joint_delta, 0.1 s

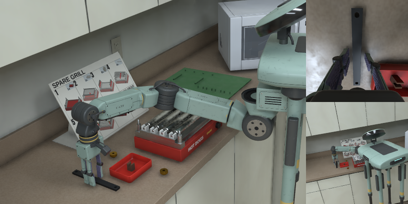R joints 2 103 -85 69 -79 99 -96, 739 340 20, 0 0 -100, -26 -96 0, 40. Torso joints 616. Base. Camera 32 1466 894, 35 -84 -42, -93 -35 -7

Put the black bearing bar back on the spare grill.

R500500500500500500500460 B500500500
